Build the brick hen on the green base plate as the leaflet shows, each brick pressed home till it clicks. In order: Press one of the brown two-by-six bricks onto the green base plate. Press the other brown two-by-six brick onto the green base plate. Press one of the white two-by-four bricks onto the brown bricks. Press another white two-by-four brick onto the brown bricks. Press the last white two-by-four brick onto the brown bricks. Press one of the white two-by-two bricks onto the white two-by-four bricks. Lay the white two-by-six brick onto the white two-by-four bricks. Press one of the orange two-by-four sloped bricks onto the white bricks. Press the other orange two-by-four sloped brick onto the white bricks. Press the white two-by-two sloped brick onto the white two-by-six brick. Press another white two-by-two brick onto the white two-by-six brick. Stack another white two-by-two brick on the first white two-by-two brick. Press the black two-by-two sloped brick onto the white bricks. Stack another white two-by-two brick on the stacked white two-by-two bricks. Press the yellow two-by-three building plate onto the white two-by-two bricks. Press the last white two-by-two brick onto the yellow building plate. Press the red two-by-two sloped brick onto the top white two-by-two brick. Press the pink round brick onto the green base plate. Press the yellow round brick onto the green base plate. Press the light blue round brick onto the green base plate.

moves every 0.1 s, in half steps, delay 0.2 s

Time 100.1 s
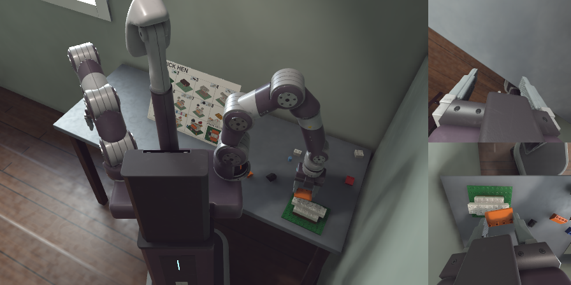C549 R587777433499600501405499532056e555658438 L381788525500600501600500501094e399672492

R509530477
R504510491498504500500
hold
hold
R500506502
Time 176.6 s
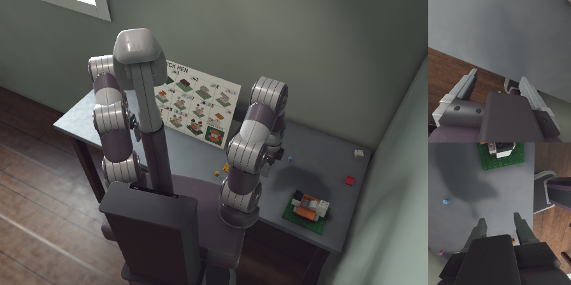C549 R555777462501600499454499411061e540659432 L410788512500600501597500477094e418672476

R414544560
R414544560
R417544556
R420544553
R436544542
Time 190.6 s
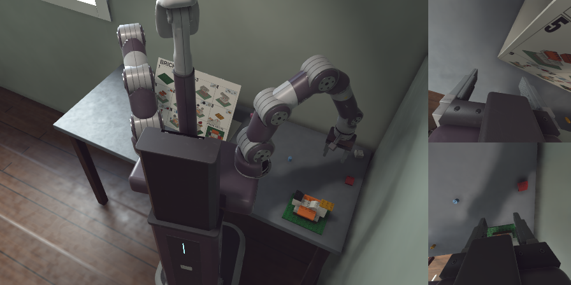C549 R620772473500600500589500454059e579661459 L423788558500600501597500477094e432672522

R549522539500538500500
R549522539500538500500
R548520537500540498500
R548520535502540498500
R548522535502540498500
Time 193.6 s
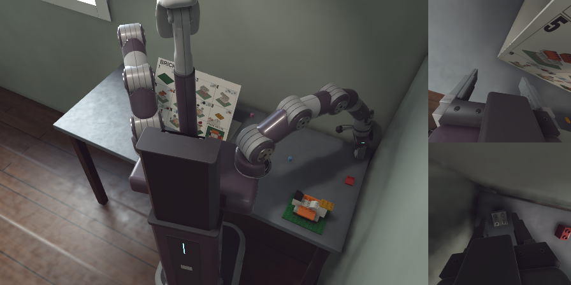C549 R663806508522598498493500400053e604705482 L423788558500600501597500477094e432672522

R498506498
hold
hold
hold
R500496500500498500460
R500498500500498500460
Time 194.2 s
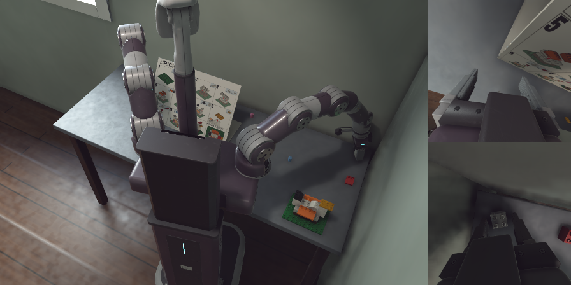C549 R663808508522598498493500400053e604707482 L423788558500600501597500477094e432672522

R498498498500500500460
R498498498500500500490
R498498498500500500490
R498498500500500500490
hold
hold
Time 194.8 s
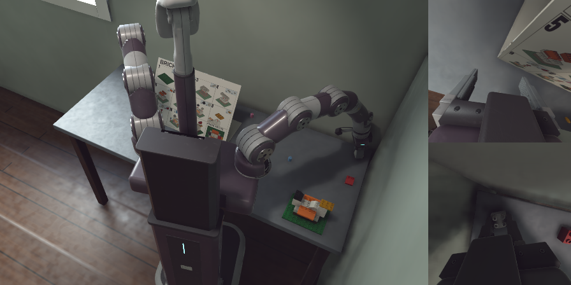C549 R663808508522598498493500400030e604707482 L423788558500600501597500477094e432672522

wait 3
R494470491
R484444478500496500500
R465434452500484500500
R448442428500470500500
R436450413500464502500
R433456410500462502500
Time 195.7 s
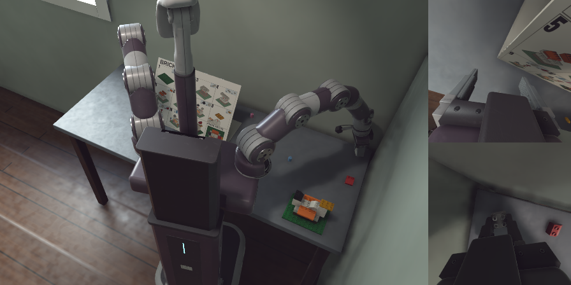C549 R660800503523597500498500400030e602696479 L423788558500600501597500477094e432672522

R433460410497462504500
R433462408498462502500
R432464406500462502500
R432466406500462502500
R430468406498460502500
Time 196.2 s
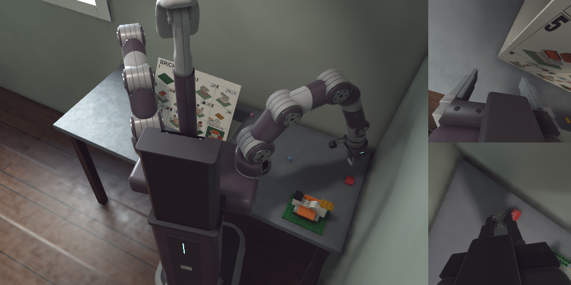C549 R644789481522597507531500405030e593676463 L423788558500600501597500477094e432672522

R432470406498460502500
R430470406498460502500
R430472406500462502500
R430476406498462502500
R430478406497462504500
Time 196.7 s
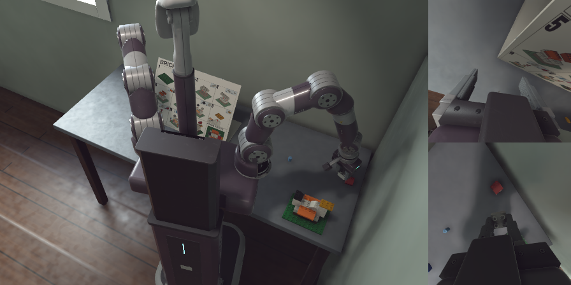C549 R629781459519597514559500419030e579665447 L423788558500600501597500477094e432672522

R430480406497462504500
R433484410498464502500e468484459 Le500500498
R444496427498472502500e483492464
R458508446498482502500e495502474
R478510471498490502500
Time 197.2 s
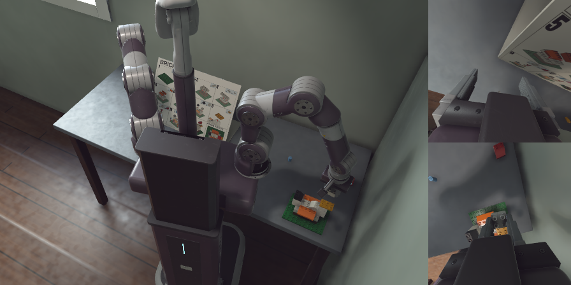C549 R610774433513597519584499446030e566661435 L423788558500600501597500477094e432672522

R492504488500496502500
hold
R498500500
hold
R502506502
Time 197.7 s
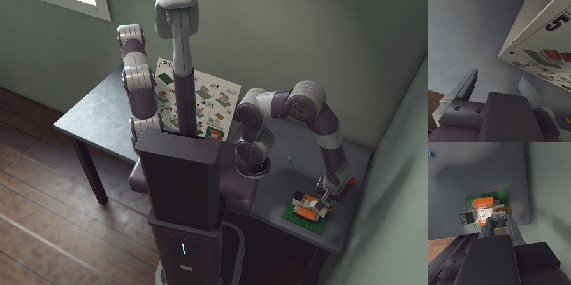C549 R605776426510597520589500453030e565661431 L423788558500600501597500477094e432672521

R503512505500498500500
R503514505
R502514500
R502512498
R502508498
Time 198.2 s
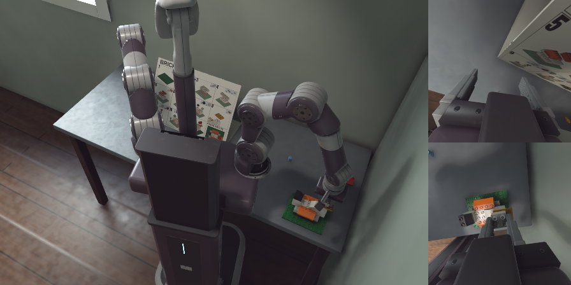C549 R605778427510598520589500454030e567662431 L423788558500600501597500477094e432672521

R500504500
R497502504
R495502503
R496502501
R496500497
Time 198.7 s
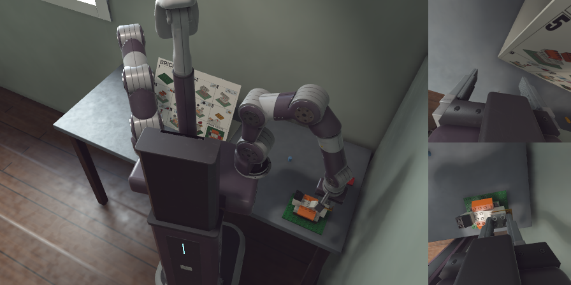C549 R605780427510598520589500454030e568664430 L423788558500600501597500477094e432672521

R499500496
R501500496
R504502499
R502506500
R500510502
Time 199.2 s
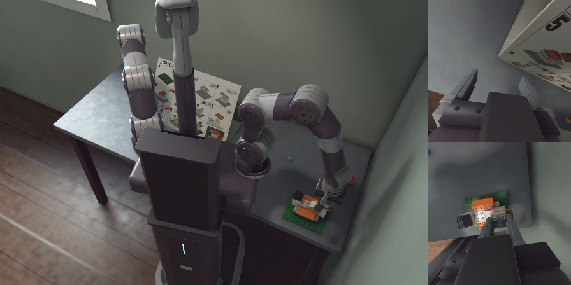C549 R605780426510597520589500454030e568664430 L423788558500600501597500477094e432672521

R498514502
R500516502
hold
hold
R500508500
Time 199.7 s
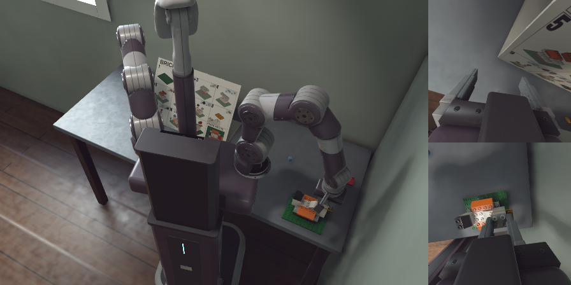C549 R605781426510597520589500454030e568664430 L423788558500600501597500477094e432672522

R500504500
R500502500
hold
R500500500
hold
hold
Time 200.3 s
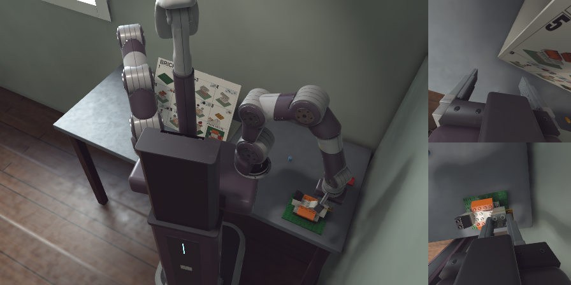C549 R605781426510597520589500454030e568664430 L423788558500600501597500477094e432672521

hold
R500500500500500500513
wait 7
R500500500
hold
R500500500
hold
hold
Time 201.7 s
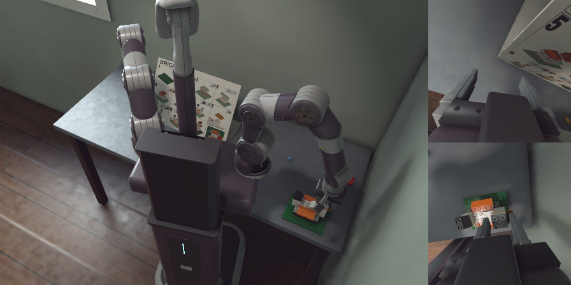C549 R605781427510598520589500454043e568664430 L423788558500600501597500477094e432672521

R505478505
R515464515498500502500
R537478538489500506500
R557506559480498510510
R569524572477498514500
R572532574477498512500
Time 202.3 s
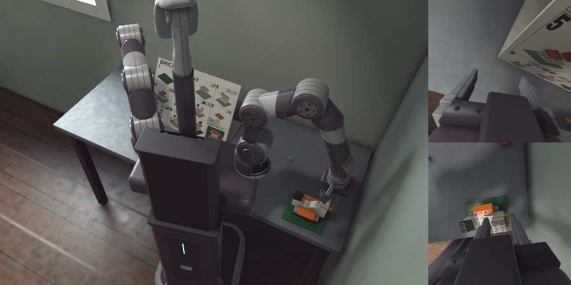C549 R610777432507599514589500454046e569662434 L423788558500600501597500477094e432672521

R572534576484498507500
R568536576
R568538577
R568538576500498498500
R566540573
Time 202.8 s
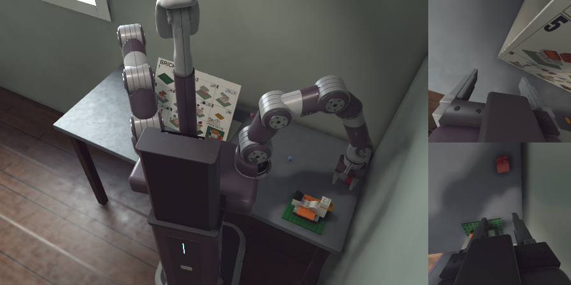C549 R628786452499600500590500456053e587670447 L423788558500600501597500477094e432672521

R561542570502498498500
R550544555
R535542538
R517526518
R505508505
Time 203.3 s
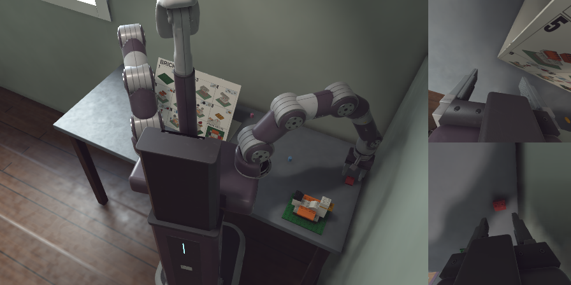C549 R644797469499600499590500457053e600684458 L423788558500600501597500477094e432672521

hold
hold
hold
hold
R500514502500498500500
R501530506500496500500
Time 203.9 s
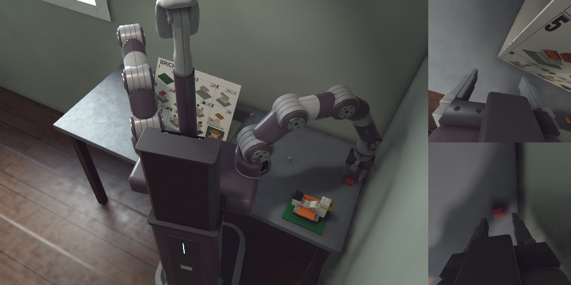C549 R645799471500600500590500457053e602688460 L423788558500600501597500477094e432672521

R501536504
R500532502
R498522500
R498514498
R498508498
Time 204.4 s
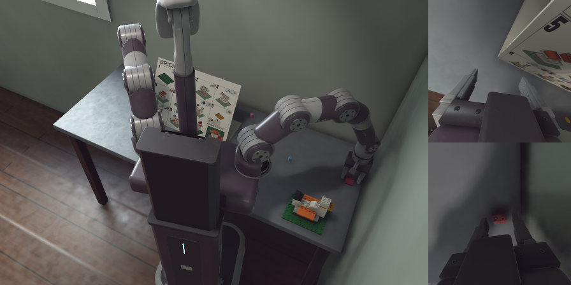C549 R645806472500600500591500458053e604694461 L423788558500600501597500477094e432672521

R498504500
R498502500
hold
hold
R498498498500500500460
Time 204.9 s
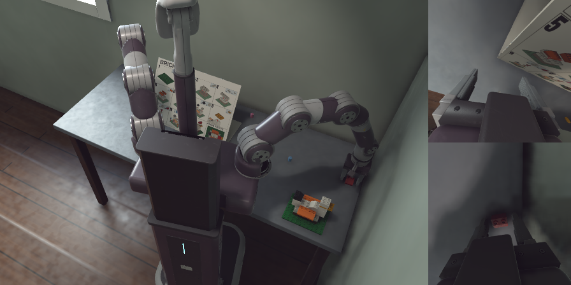C549 R645809472500600500591500458053e605696461 L423788558500600501597500477094e432672521

R498498498500500500460
R498498500500500500460
R498496500500500500490
R498496500500500500490
R498498498500500500490
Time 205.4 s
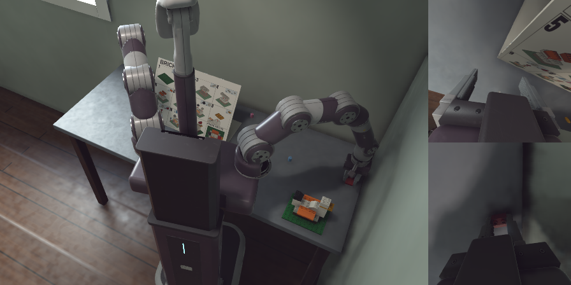C549 R645809472500600500591500458030e605696461 L423788558500600501597500477094e432672521

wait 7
R498496498
hold
hold
hold
R495470495
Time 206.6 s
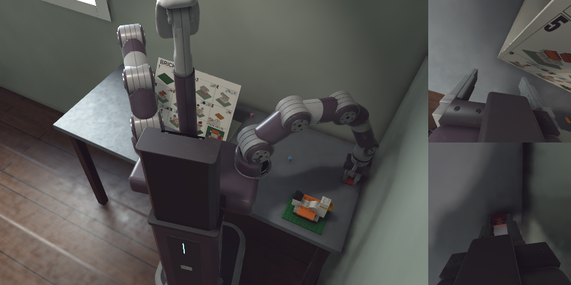C549 R645809472500600500591500458030e605695461 L423788558500600501597500477094e432672521

R490442490500504498500
R483434482500516500500
R477444475500530502500
R475450472500538502500
R474452470500540500500
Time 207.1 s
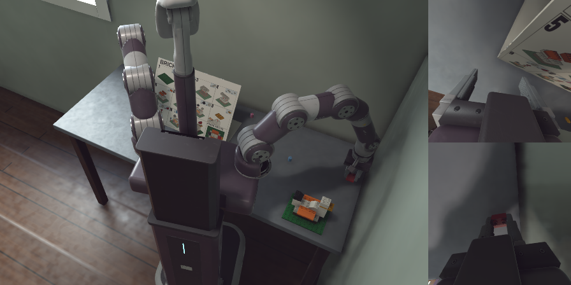C549 R643798469500600500588500452030e601688459 L423788558500600501597500477094e432672521

R472452470500540500500
R472454468500538502500
R472454468500538502500
R472454468500540500500
R470454467500540500500
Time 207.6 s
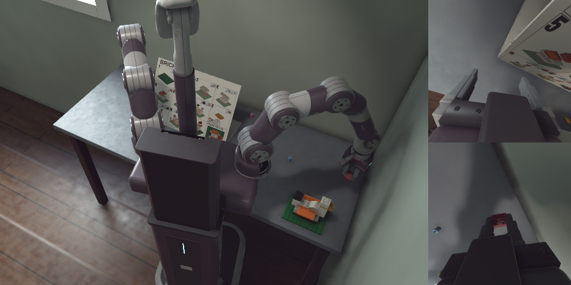C549 R637786462500600500566500425030e594676454 L423788558500600501597500477094e432672521

R470456467500538502500
R471458465500538502500
R469460465500540502500
R467464462500540500500
R465468460500538500500
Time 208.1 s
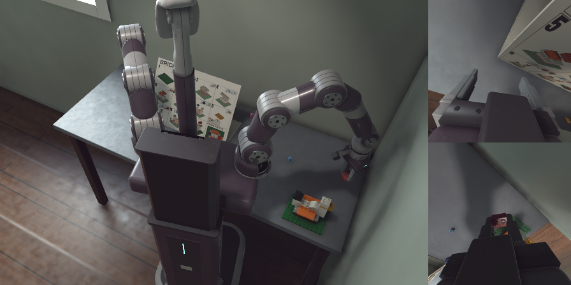C549 R630775453501600500536500407030e585666449 L423788558500600501597500477094e432672521

R464472458500538502500
R462478457500538502500
R460486455500540500500
R460492455500540500500
R461496453500538502500
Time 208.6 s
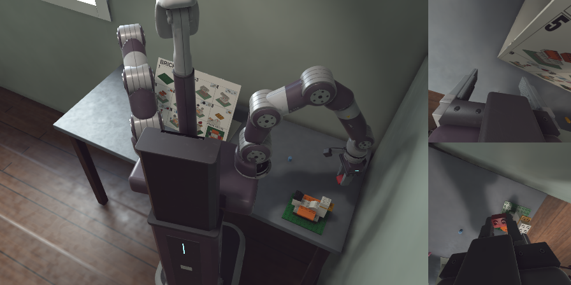C549 R620768443500600500501500400030e575659444 L423788558500600501597500477094e432672521

R461498453500538502500
R461500453498538502500
R460502455498538500500
R465510460500532500500
R472520468500524502500
